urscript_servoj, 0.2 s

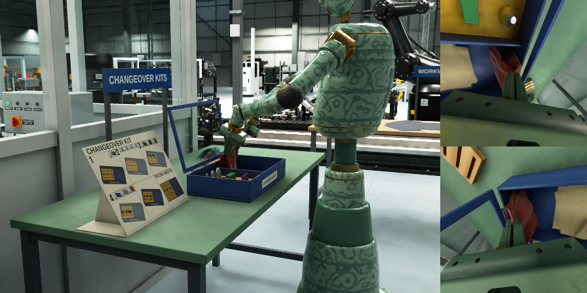R joints 59 -3 -95 65 52 -66 15, 485 101 136, 45 22 -87, -89 9 -44, 3. L joints 38 44 -61 88 68 -56 -46, 498 221 133, 39 -30 -87, 89 -10 44, 2. Torso joints 518. Base. Camera -100 2101 504, 31 -93 -17, -95 -32 -1
servoj([1.0218, -0.0448, -1.6569, 1.1351, 0.9121, -1.1435, 0.2547]) # right
rq_move(248) # right
servoj([0.6656, 0.7650, -1.0712, 1.5428, 1.1851, -0.9755, -0.7978]) # left
rq_move(251) # left
set_torso([0.518])
set_base([0.000, 0.000, 0.0000])

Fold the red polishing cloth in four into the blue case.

servoj([1.0204, -0.0430, -1.6574, 1.1417, 0.9094, -1.1480, 0.2610]) # right
rq_move(249) # right
servoj([0.6623, 0.7681, -1.0712, 1.5487, 1.1817, -0.9746, -0.7942]) # left
rq_move(252) # left
